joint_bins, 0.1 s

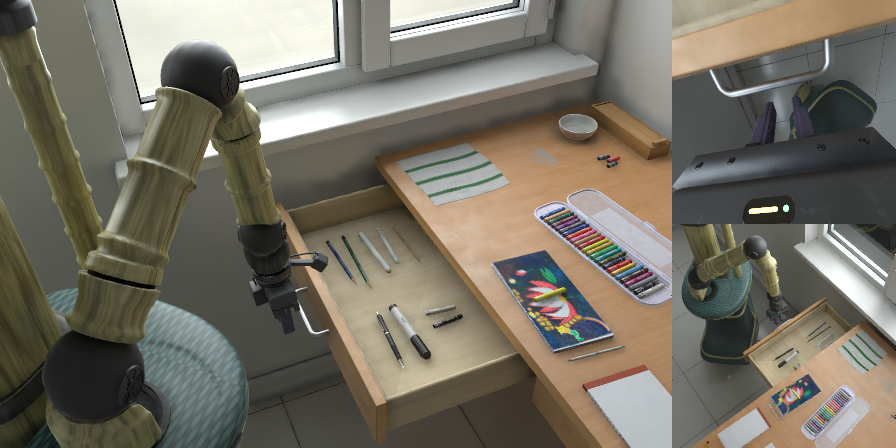R joints -90 47 -4 129 -21 2 64, 93 383 31, 7 5 -100, 71 -71 1, 24. Torso joints 543. Camera 558 -334 961, -34 69 -64, 91 41 -4

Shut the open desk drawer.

131 129 130 125 127 131 126 56 128
